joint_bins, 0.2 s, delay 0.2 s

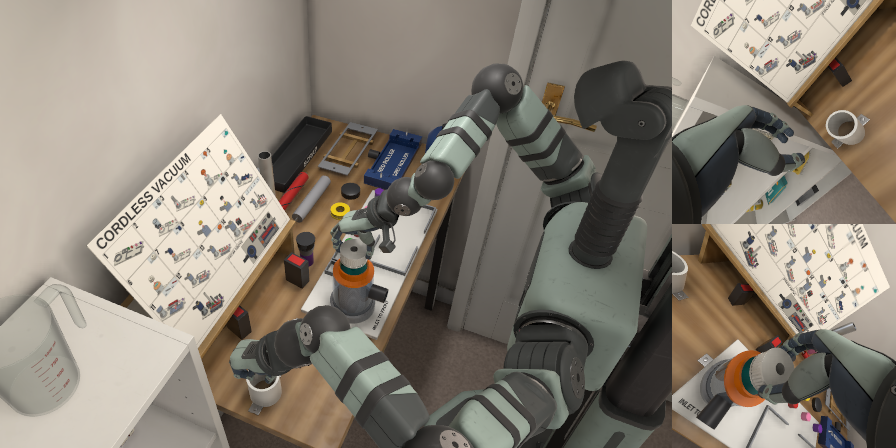R joints 137 4 67 107 67 -4 11, 471 11 204, -2 -1 -100, 100 0 -2, 51, tips 13 9 105, 20 72 105, 5 72 105, -8 36 47. L joints 147 61 44 108 60 -1 -47, 512 341 200, -1 -1 -100, -100 0 1, 26, tips 13 -20 105, 20 -58 106, 6 -58 105, -9 -34 55. Torso joints 612. Base. Camera 174 751 1092, 29 -64 -71, -91 -41 0

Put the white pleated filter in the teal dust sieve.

125 127 126 130 126 132 130 115 128 128 128 128 128 128 128 128 128 128 128 128 128 128 128 128 128 128 128 82 128 128 128 128 128 128 128 128 128 128 128 128 128 128 128 128
